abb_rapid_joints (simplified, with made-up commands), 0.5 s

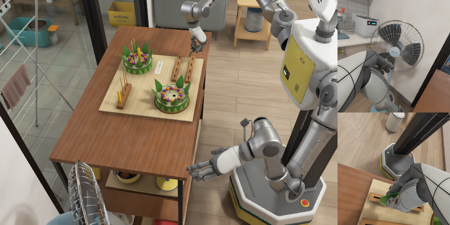R joints 83 99 -90 125 112 -76 -106, 455 -463 117, 32 -23 -92, -73 56 -39, 2, tips 17 42 135, 26 59 136, 7 61 136, -10 43 70. L joints 24 24 14 136 25 -100 67, 601 340 228, 50 -53 -68, -78 -62 -9, 104, tips 9 10 133, 25 -112 135, 7 -113 135, -11 -113 131. Torso joints 690. Camera 793 961 1155, -9 -68 -73, -99 16 -3
T_ROB_R: MoveAbsJ [82.6,98.9,-89.9,124.8,112.0,-76.0,-106.1], v10, fine, tool0;
T_ROB_R: g_MoveTo 2.1;
T_ROB_R: Set_thumb [17.0,41.9,134.9];
T_ROB_R: Set_index [26.0,59.2,136.4];
T_ROB_R: Set_middle [6.9,61.2,135.6];
T_ROB_R: Set_ring [-10.4,43.1,70.0];
T_ROB_L: MoveAbsJ [24.4,23.7,13.7,136.3,25.1,-100.0,67.3], v10, fine, tool0;
T_ROB_L: g_MoveTo 103.7;
T_ROB_L: Set_thumb [8.8,9.9,133.1];
T_ROB_L: Set_index [24.9,-112.4,134.9];
T_ROB_L: Set_middle [6.5,-112.7,135.3];
T_ROB_L: Set_ring [-11.4,-113.2,131.3];
Set_torso [689.9];

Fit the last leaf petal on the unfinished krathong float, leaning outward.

T_ROB_R: MoveAbsJ [83.1,96.6,-88.4,122.8,113.6,-72.0,-83.7], v60, fine, tool0;
T_ROB_R: g_MoveTo 0.0;
T_ROB_R: Set_thumb [17.9,46.3,133.6];
T_ROB_R: Set_index [25.3,56.2,135.4];
T_ROB_R: Set_middle [6.7,60.5,135.6];
T_ROB_R: Set_ring [-10.4,43.2,70.3];
